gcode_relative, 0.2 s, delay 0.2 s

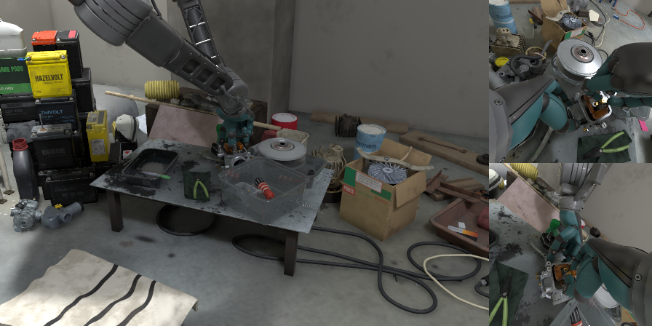R 493 13 98, 1 0 -100, 34 94 0, 4, tips 18 33 106, 18 61 108, 6 43 73, -10 40 65. L 477 64 58, -28 -70 -66, -89 -8 46, 17, tips 15 -24 125, 15 -69 125, 7 -43 68, -10 -41 61. Base. Camera 459 -1126 639, 4 89 -46, 100 -4 2

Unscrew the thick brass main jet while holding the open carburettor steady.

T1 G91 G1 X-1.1 Y0.9 Z0.2 A0.3 B0.2 C-9.2 S3.8
T2 G91 G1 X0.0 Y0.0 Z0.0 A0.0 B0.0 C0.0 S2.8
